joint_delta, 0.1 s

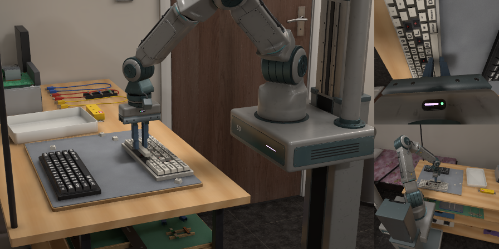R joints -34 46 -53 119 56 44 33, 491 -61 64, 0 0 -100, 100 2 0, 15. Torso joints 526. Base. Camera 988 1479 646, -37 -88 -31, -92 39 0

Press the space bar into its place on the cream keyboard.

R507503508503506493488485 B500500500
